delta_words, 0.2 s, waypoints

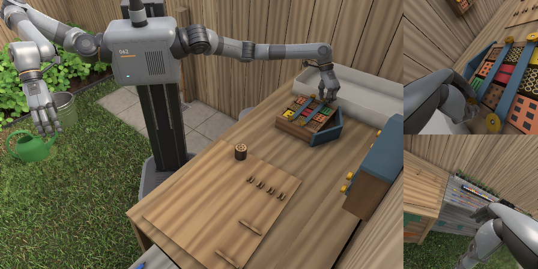R -519 592 729, 1 100 0, 37 -1 -93, 96, tips 17 -13 122, 29 106 123, 6 107 125, -18 107 121. L 542 849 1119, -1 100 0, -33 0 94, 15, tips 17 -31 123, 25 -61 124, 6 -63 124, -13 -42 57. Base. Camera 946, -4 68 73, 100 5 0

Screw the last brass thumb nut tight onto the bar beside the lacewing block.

R near 1 tipaway 0t500500500 L up 1 near 1 cw 15 close 15t502477492i499509497m500511495r500501500 B500500500
